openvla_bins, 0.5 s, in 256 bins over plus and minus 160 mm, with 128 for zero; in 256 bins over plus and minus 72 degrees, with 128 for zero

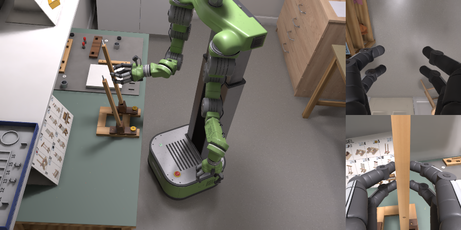R -287 -198 1851, -99 10 10, 1 -67 74, 16, tips 18 -17 145, 18 15 146, -18 15 146, -18 -16 146. L 166 299 1797, -10 64 76, 99 9 6, 59, tips 19 38 146, 18 -38 146, -18 -38 146, -18 38 146. Base. Camera 1579, 10 -65 -76

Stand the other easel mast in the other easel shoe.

129 133 130 138 125 130 2 128 128 128 128 128 128 128 128 128 128 128 128 128 128 128 128 128 128 121 128 128 128 128 128 128 128 128 128 128 128 128 128 128 128
